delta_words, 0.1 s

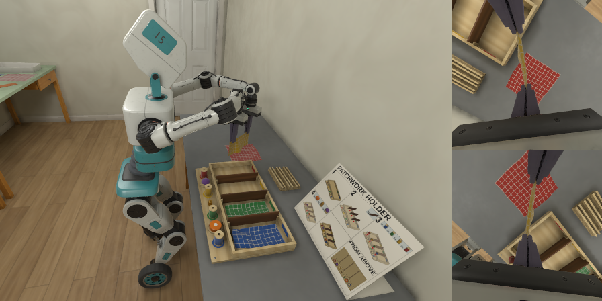R 85 635 1117, 0 100 0, 80 0 -60, 2. L 173 635 1237, 0 100 0, -80 0 60, 2. Base. Camera 803, 4 53 84, 100 -7 0

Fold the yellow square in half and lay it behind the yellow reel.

R left 1 tipaway 0 L right 0 tipaway 0 close 1 B500500427
